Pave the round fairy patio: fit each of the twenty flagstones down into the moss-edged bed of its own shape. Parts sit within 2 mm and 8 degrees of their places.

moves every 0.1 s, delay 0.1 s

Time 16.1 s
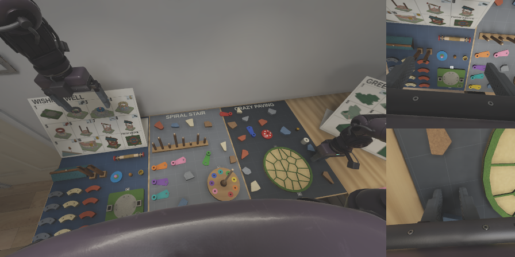C556 R654672321500600500400500494026e630557266 L419591332500600500599500514110e393509263 E492556

R499480498
R499484498
R500488499
R499493500
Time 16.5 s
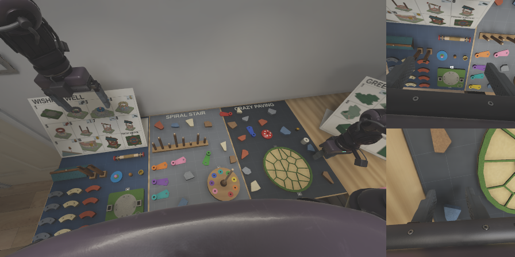C556 R654664321500600501400500495045e632554262 L419591332500600500599500514110e393509263 E492556

hold
R500498499
hold
hold
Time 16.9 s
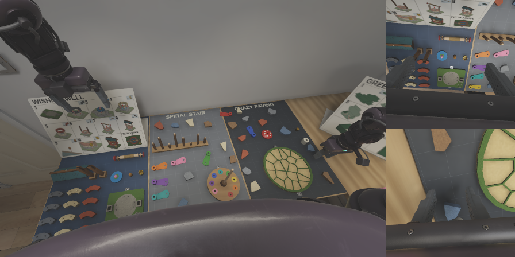C556 R654663321500600500400500495045e632553261 L419591332500600500599500514110e393509263 E492556

R498498508
R498497518500501500500
R497497525
R498499526
